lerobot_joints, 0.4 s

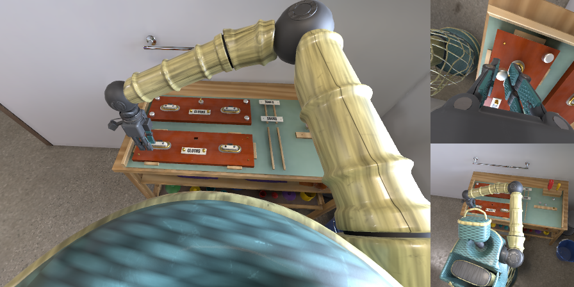R joints 103 -13 72 97 -78 -68 6, 463 369 97, -2 -2 -100, 98 17 -2, 22. Torso joints 658. Base. Camera 120 17 695, 55 13 -82, 22 -97 0
{"j1.pos": 102.6, "j2.pos": -13.5, "j3.pos": 71.6, "j4.pos": 96.8, "j5.pos": -78.0, "j6.pos": -68.4, "j7.pos": 5.8, "grip.pos": 19, "t1.pos": 658.4, "forward.pos": 0.0, "left.pos": 0.0, "turn_left.pos": 0.0}

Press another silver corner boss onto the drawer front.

{"j1.pos": 101.0, "j2.pos": -19.3, "j3.pos": 70.9, "j4.pos": 91.6, "j5.pos": -78.2, "j6.pos": -67.6, "j7.pos": 6.6, "grip.pos": 0, "t1.pos": 658.6, "forward.pos": 0.0, "left.pos": 0.0, "turn_left.pos": 0.0}
